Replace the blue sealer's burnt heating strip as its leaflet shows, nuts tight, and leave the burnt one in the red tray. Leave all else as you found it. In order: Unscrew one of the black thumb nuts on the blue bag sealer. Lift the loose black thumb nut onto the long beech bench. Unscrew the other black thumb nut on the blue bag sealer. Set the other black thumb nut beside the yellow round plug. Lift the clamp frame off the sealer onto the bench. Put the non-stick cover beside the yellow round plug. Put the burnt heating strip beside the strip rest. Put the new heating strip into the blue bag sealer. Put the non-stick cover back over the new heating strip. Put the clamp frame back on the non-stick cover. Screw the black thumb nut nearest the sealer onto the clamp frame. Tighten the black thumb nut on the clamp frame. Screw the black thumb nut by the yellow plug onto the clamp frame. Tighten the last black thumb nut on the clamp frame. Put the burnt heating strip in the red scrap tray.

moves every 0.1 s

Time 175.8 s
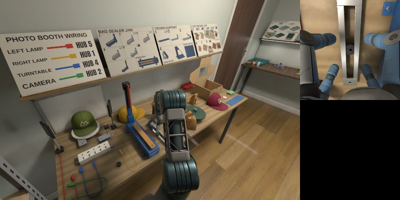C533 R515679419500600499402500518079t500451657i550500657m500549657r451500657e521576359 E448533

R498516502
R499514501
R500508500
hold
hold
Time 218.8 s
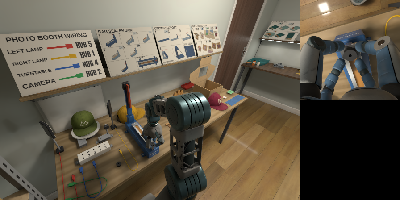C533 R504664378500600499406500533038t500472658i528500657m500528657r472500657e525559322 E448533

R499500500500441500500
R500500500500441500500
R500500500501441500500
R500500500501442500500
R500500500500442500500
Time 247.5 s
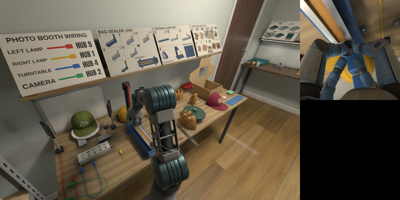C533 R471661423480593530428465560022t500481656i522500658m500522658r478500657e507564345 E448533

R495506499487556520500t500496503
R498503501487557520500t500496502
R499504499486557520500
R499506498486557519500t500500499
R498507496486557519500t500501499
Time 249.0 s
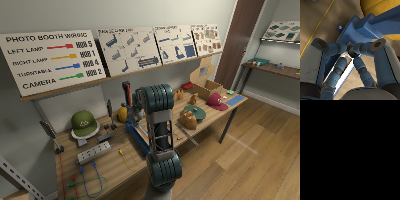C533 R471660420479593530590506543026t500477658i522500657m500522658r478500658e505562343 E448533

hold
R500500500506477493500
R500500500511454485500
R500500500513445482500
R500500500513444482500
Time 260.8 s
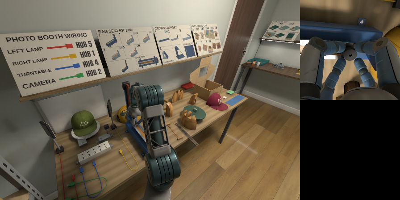C533 R472664424492599509507492599029t500475657i524500658m500524658r476500657e499570356 E448533

Rt500505500r505500500
R500501500500501500500i499500500m500499500r505500500
R500501500500506500500t500500499r505500500
R500501500499513500500t500505498i491500496m500491496r506500497
R500501500499516500500t500514494i477500489m500477489r518500490
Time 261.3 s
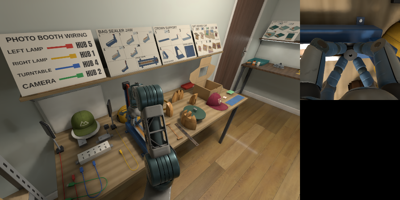C533 R472664424493599510518492598025t500478657i522500658m500522658r480500658e499569356 E448533

R500501501500517500500t500522489i466500480m500466480r530500481
R500500501499517500500t500522488i464500477m500463476r533500478
R500500501498516501500
R500500502497511501500
Rr531500479
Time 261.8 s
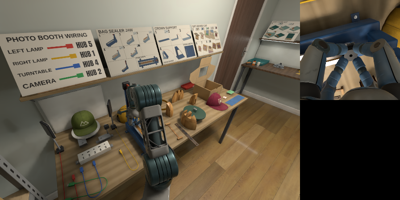C533 R472664424496599513539489591022t500480656i521500658m500521658r481500656e497568354 E448533

hold
hold
Rt500511495i481500490m500480490r517500491
Rt500501500i499500500m500501500r500500501
Rt500498500i502500500m500502500r498500500
R500500502497500500500t500496500i504500500m500504500r496500500
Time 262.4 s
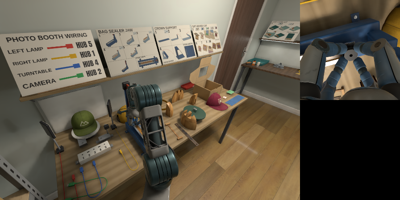C533 R472664424495599513539490591026t500478657i524500658m500524658r479500657e497568354 E448533

R500500502497495500500t500494500i505500499m500505499r493500499
R500500502497489500500t500493500i505500499m500505499r493500500e505506507
R500500502497485500500t500493501i503500500m500503500
R499500502498484500500t500494501i501500500m500501500
R497500501498484499500t500496501r498500501
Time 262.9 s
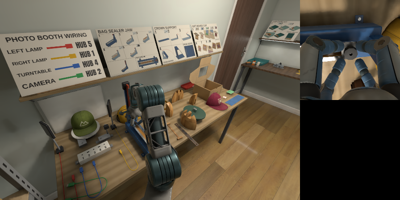C533 R472664424492599510518491598039t500470657i529500658m500529658r473500657e499569355 E448533

R497501500499485499500t500500499i496500499m500496499r502500500
R499501501499490499500t500506498i489500496m500489496r509500497
Rt500512496i482500492m500482492r517500493
Rt500513495i481500491m500481491r519500491
Rt500497502i506500502m500507502r493500502
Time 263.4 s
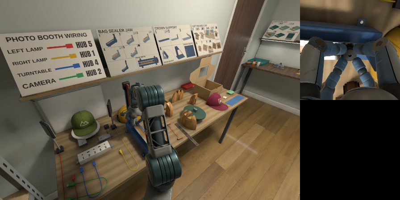C533 R472664424492599509506492599023t500478654i522500655m500520655r479500655e500570356 E448533

Rt500493504i508500503m500510504r491500503
Rt500492504i508500503m500511504r490500503
Rt500502502i499500502m500500502r501500502
Rt500504500i495500500m500495500
R501501500500501500500t500506500i493500499m500493499r505500500
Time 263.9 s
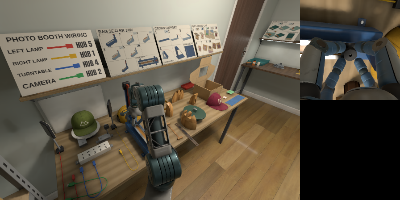C533 R472664424492599508507492599030t500476658i525500658m500525658r475500658e500570357 E448533

Rt500506499i493500499m500493499r506500499
Rt500506500i498500500m500494500r506500500
R500501500500506500500t500501500m500499500r505500500
R500501500499513500500t500505498i491500497m500493497r506500498
R499501501499516500500t500513493i477500489m500479489r518500490
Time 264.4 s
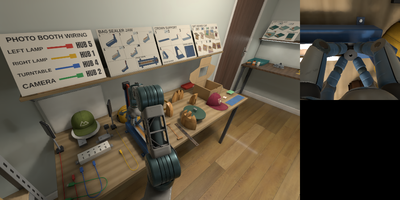C533 R472664424493599509518492598024t500479658i523500658m500522658r479500658e499570356 E448533

R500501501500516500500t500521487i466500479m500467479r530500480
R500501501499517500500t500523486i464500476m500464476r534500477
R500500502498516501500t500521488m500464476
R501500502498511501500i465500477
hold
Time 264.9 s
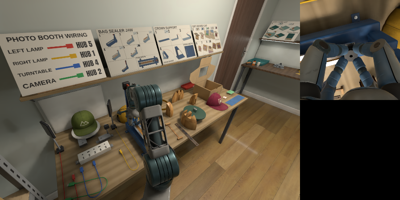C533 R472664424496599514539489592021t500482656i521500658m500522658r480500657e497568354 E448533

hold
Rt500515492i473500484m500472484r525500485
Rt500505498i490500496m500490496r509500496
Rt500499500i501500500m500501500r499500500
R501500503497501501500t500497500i503500500m500503500r497500500
R501500503497495501500t500495500i505500500m500505500r495500500
R501500503497489501500t500493500i505500499m500505499r493500500
R501500503497486500500t500493501r493500500
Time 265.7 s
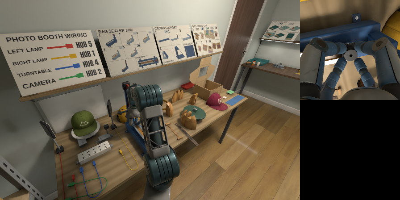C533 R472664424495599513531490594032t500476656i527500658m500527658r476500657e498568355 E448533

R500500502497485500500t500496501m500501500r493500501
R499500501497484500500r494500501
R498501501498485500500t500499501i499500500m500499500
R499501501499490500500i499500500
hold
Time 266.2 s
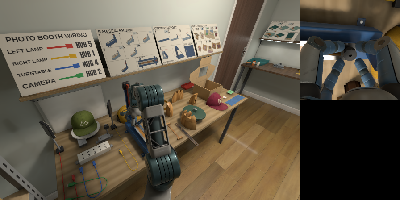C533 R472664424492599509507492599037t500472658i528500657m500528658r470500657e499570356 E448533

Rr499500500
Rr500500501
R501501500
Rt500505500i496500500m500494500r504500500
R501501500500501500500r505500500
Rt500506500i495500500m500494500r505500500
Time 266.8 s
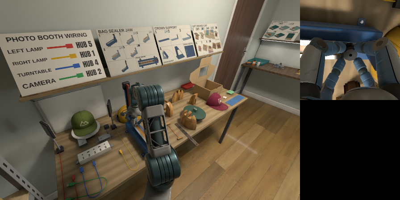C533 R472664424492599509507492599028t500476658i525500657m500523658r473500657e499570356 E448533

R500501500500500500500t500506500i495500500m500494500r505500500
R500501500499503500500t500503500i498500500m500499500r505500500
R500501500499509500500t500500499i501500500r505500500
R499501501500514500500r505500500
R500501501500517500500m500499499r505500500
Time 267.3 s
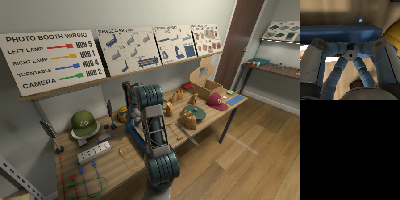C533 R472664424493599510520491598027t500478657i524500658m500524659r479500658e498569356 E448533

R500501501500517500500t500506498i492500497m500490496r507500497
R500501501499517500500t500515494i478500490m500477488r520500489
R500501502498514501500t500522489i467500481m500466480r531500480
R500500502t500522487i466500478m500463476r533500477
Rr532500478
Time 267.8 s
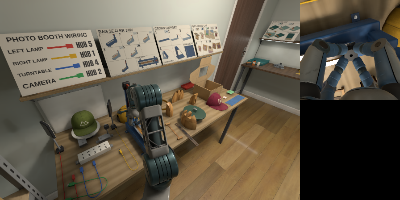C533 R472664424495599513539490591021t500481656i522500657m500521658r482500657e497568354 E448533

Ri466500478
Rt500521488r531500479
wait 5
Rt500514493i476500487m500475486r521500488
Rt500503499i494500498m500494498r505500498
Rt500498500i502500500m500502500r498500500
R500500502497500499500t500497500i504500500m500504500r497500500
R500500502497494499500t500495500i505500500m500506500r493500500
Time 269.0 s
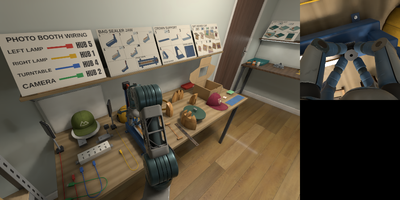C533 R472664424495599512539491591027t500478657i525500658m500524658r480500657e497568355 E448533

R500500503498488500500t500494500i505500499m500505499r492500500e505505506
R499500502498485500500i503500500
R498500501498485499500t500497501i501500500m500501500r496500501
R497500501498484499500i499500500r497500501
R498500501499484499500t500501500i497500499m500496499r502500500
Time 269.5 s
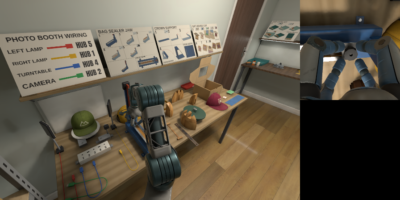C533 R472664424492599510516492598037t500472657i529500657m500528658r472500657e499569356 E448533

R499501501499490499500t500505498i491500497m500491496r508500497
R499501500t500506498i490500497m500490496r510500497
Rt500498501i502500501m500503501r497500501
R501500500
Ri506500502m500507502r493500502
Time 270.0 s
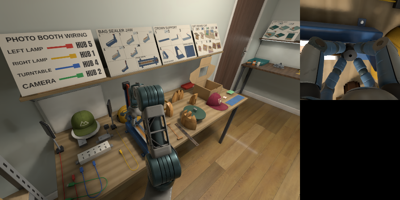C533 R472664424492599508507492599032t500474657i526500657m500525657r475500657e499570357 E448533

Ri503500501m500503501r497500501
Rt500504500i496500500m500496500r503500500
hold
Rt500504500i495500500m500495500r504500500
Rt500504500i495500500m500495500r504500500
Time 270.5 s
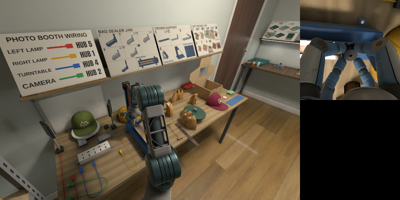C533 R472664424492599508507492599028t500477657i525500658m500524657r476500657e499570357 E448533

R500500500500501500500t500504500i501500500m500495500
R500500500500506500500t500502501i501500500m500499500r504500501
R500500500500512500500t500499500m500501500r504500501
R500501500500516500500t500501499i498500499m500497499r501500500
R500501501500517500500t500510495i485500493m500483492r512500493
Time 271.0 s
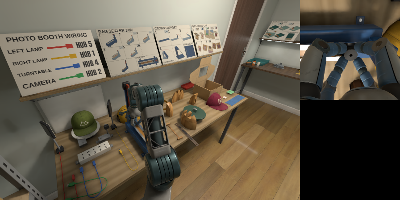C533 R472664424494599510521491597026t500478658i525500658m500524658r480500658e498569356 E448533

R500501501499517501500t500519490i472500485m500470483r524500485
R500500502498516501500t500523487i466500479m500462476r533500478
R500500502498511501500
Rm500463476
Rr531500480
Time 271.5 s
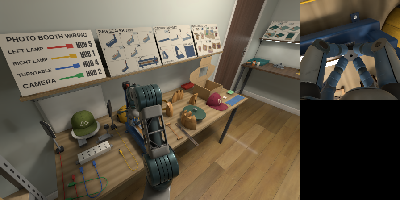C533 R472664424496599514540489591022t500481656i522500657m500522658r481500656e497568354 E448533

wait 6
Rt500519490i470501482m500466479r528501482
Rt500509496i486500493m500484492r513500493
Rt500499500i501500500m500501500r499500500
R501499502t500497500i503500500m500503500r497500500
R501497502t500496500i504500500m500504500r496500500
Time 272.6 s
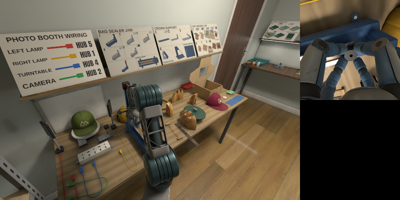C533 R472664424495599513540490591026t500479657i524500657m500524658r479500657e497568354 E448533

R501495502
R500493502
R500492501t500498500i499500500r497500500
R500492501t500497501i500500501
R500493501r497500501
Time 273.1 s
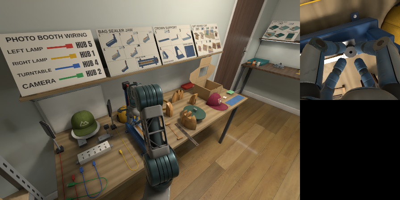C533 R473661424495599512541491591032t500475657i526500657m500527658r475500657e498568354 E448533

R499496500t500498501
hold
Rt500499500r499500500
hold
hold
R499499500501477498500t500503499i494500498m500494498r505500499
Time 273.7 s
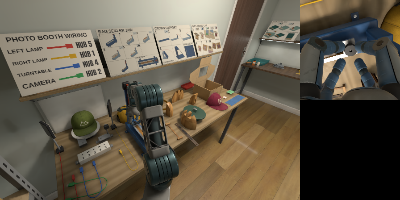C533 R473661423495599511538491592035t500473657i527500658m500527658r473500657e498567353 E448533

R499499499504454496500t500513494i479500490m500479490r520500491
R499500498506445494500t500503499i494500498m500494498r505500498
R499500498507445494500t500512495i482500491m500481491r518500491e510500495
R500500498507445494500t500497504i508500505m500508505r493500505
R499499497508444494500t500502500i496500499m500496499r505500499
